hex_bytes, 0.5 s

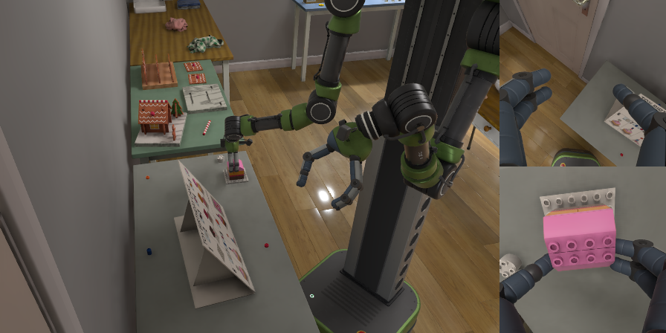R -73 1043 1433, -1 100 -2, 18 -1 -98, 57, tips 0 -37 137, 12 37 138, -12 37 138. L 144 536 650, -52 71 -48, -73 -7 68, 71, tips 0 44 145, 12 -44 146, -12 -44 146. Base. Camera 1843, 0 59 81, 100 0 0

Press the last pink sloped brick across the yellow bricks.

7EA7EC7377F9802805AA980080080080080080080080080080482D80B8067FE805707800800800800800800800800800800800800
